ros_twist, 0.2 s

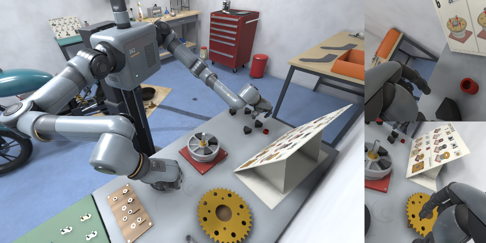R 500 -420 190, 0 0 -100, 77 64 1, 20, tips 17 21 124, 26 72 125, 6 44 75, -13 40 66. L 693 178 71, -10 24 -96, -76 -64 -9, 28, tips 16 -16 123, 26 -77 125, 6 -44 75, -13 -40 66. Base. Camera 689 -622 668, -39 65 -66, 88 47 -6

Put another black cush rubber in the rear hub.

right_twist: {linear: {x: 0.000, y: 0.000, z: 0.000}, angular: {x: 0.00, y: 0.00, z: 0.00}}
right_gripper: {position: 0.020}
right_thumb: {thumb_x: 0.000, thumb_y: 0.000, thumb_z: 0.000}
right_index: {index_x: 0.000, index_y: 0.000, index_z: 0.000}
right_middle: {middle_x: 0.000, middle_y: 0.000, middle_z: 0.000}
right_ring: {ring_x: 0.000, ring_y: 0.000, ring_z: 0.000}
left_twist: {linear: {x: 0.011, y: 0.013, z: -0.066}, angular: {x: -0.01, y: 0.03, z: 0.12}}
left_gripper: {position: 0.028}
left_thumb: {thumb_x: 0.000, thumb_y: 0.000, thumb_z: 0.000}
left_index: {index_x: 0.000, index_y: 0.000, index_z: 0.000}
left_middle: {middle_x: 0.000, middle_y: 0.000, middle_z: 0.000}
left_ring: {ring_x: 0.000, ring_y: 0.000, ring_z: 0.000}
cmd_vel: {linear: {x: 0.000, y: 0.000}, angular: {z: 0.00}}
